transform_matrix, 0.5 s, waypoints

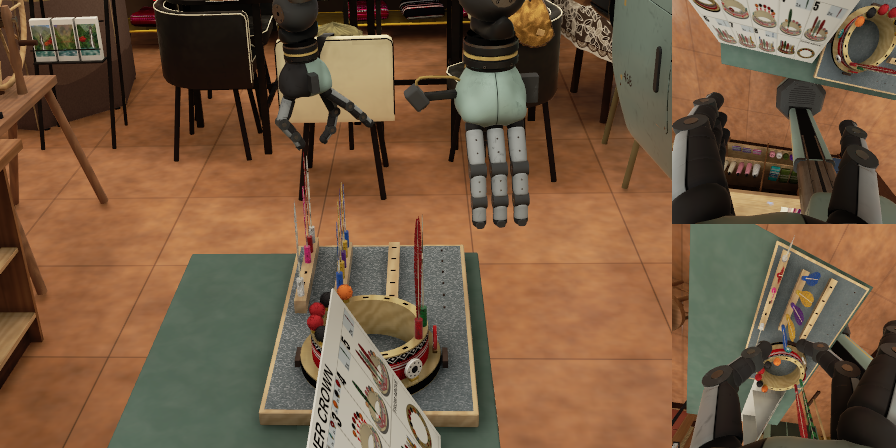R 589 -367 1102, -6 -1 -100, -94 -33 6, 27, tips 0 -23 145, 23 103 129, 0 22 146, -23 103 129. L 387 214 1258, 0 0 -100, 0 -100 0, 126, tips 0 76 145, 23 -74 147, 0 -74 147, -23 -74 147. Base. Camera 589 1218 1727, -2 -89 -45, -100 5 -5
right matrix: 0.329 -0.942 -0.058 0.589 -0.944 -0.329 -0.010 -0.367 -0.010 0.058 -0.998 1.102; gripper: 0.027; thumb: 0.000 -0.023 0.145; index: 0.023 0.103 0.129; middle: 0.000 0.022 0.146; ring: -0.023 0.103 0.129
left matrix: 1.000 0.001 -0.002 0.387 0.001 -1.000 -0.001 0.214 -0.002 0.001 -1.000 1.258; gripper: 0.126; thumb: 0.000 0.076 0.145; index: 0.023 -0.074 0.147; middle: 0.000 -0.074 0.147; ring: -0.023 -0.074 0.147
base: 0.000 0.000 0.000

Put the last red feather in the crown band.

right matrix: -0.114 -0.992 -0.050 0.609 -0.994 0.113 0.012 -0.437 -0.006 0.051 -0.999 1.077; gripper: 0.028; thumb: 0.000 -0.024 0.144; index: 0.023 0.102 0.129
left matrix: 1.000 0.001 -0.002 0.387 0.001 -1.000 0.000 0.213 -0.002 0.000 -1.000 1.258
